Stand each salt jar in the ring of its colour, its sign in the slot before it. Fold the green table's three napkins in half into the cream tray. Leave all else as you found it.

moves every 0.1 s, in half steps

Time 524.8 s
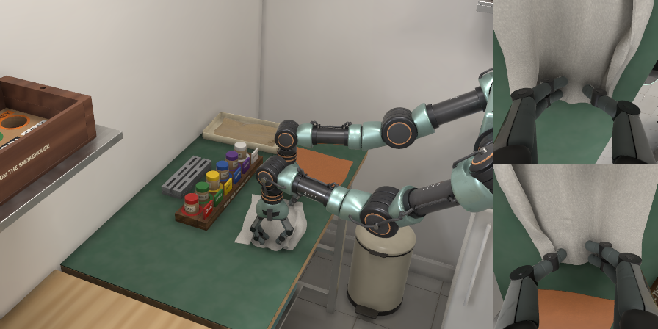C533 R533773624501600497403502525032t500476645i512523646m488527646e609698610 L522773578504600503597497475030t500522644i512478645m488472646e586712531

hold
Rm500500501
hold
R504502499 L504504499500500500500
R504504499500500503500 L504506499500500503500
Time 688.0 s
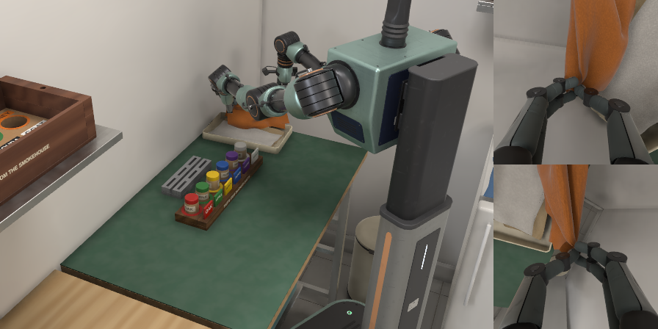C533 R537747755499599514494486599000t500496642i512507646m488504644e591708690 L490752751514574566498567426000t500507642i512496645m488494644e517695642

R500486490500506500500 L502486499501502502500
R499484488500508500500 L502484499501504504500
R499484488500508500500 L500482500
R499484488500508500500 L500484500501502504500
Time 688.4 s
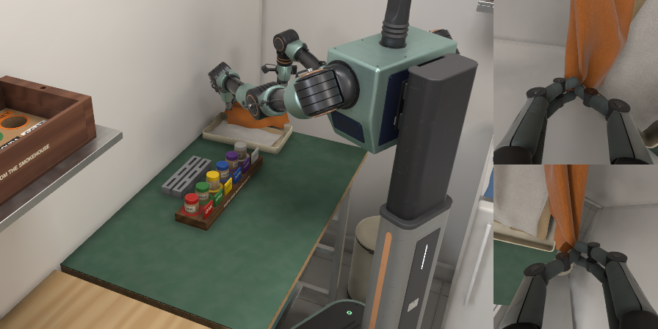C533 R537745753500599514499486599000t500497642i512507646m488504644e590708689 L489749752513574566495567426000t500507642i512496645m488494644e517695642

R499484488500508500500 L500484500501502504500
R499486488499510498500 L502484499501504504500
R499488488497508500500 L499484498501504504500
R499490488497508500500 L499484498501504504500
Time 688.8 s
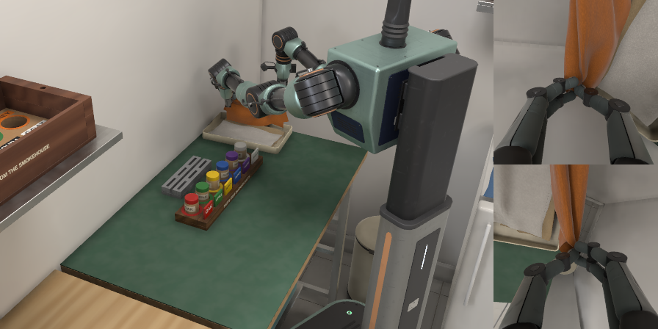C533 R536742751501599513505487599000t500497642i512507646m488504644e589707688 L489747752513574566491567426000t500507642i512496645m488494644e517694642

R499492488496508501500 L500484500501504504500
R497492487496510501500 L500484500501504504500
R500492487496510501500 L500484500501504504500
R499492486497508502500 L502486499502502503500
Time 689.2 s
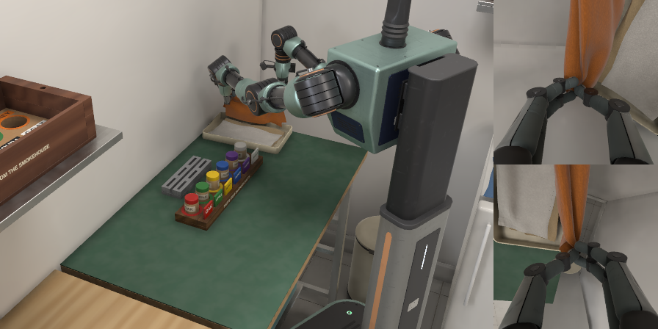C533 R536741749501599510511490599000t500497642i512507646m488504644e588706688 L488745753512574566488567427000t500507642i512496645m488494644e517692643

R499492488497508502500 L502488499502502503500
R497496487496508501500 L502492499501504504500
R499498488496508501500 L500494500502504506500
R499500488496508501500 L500498497504504505500
